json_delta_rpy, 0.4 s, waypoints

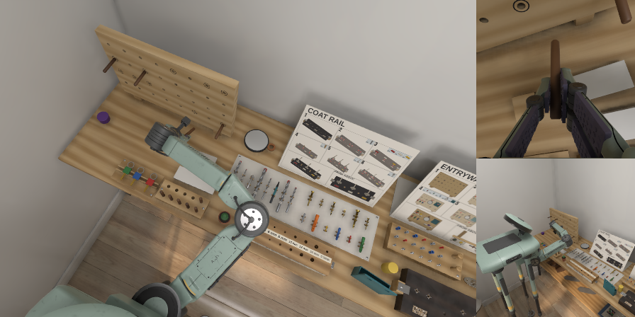R 749 238 127, 47 5 -88, -22 -96 -18, 10. Base. Camera 358 -109 1100, 39 12 -92, 43 -90 7

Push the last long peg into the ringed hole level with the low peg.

{"arm": {"position": {"x": 49.6, "y": 25.6, "z": 1.3}, "rotation": {"roll": -13.6, "pitch": -16.1, "yaw": 14.0}, "grip": 0.00}}
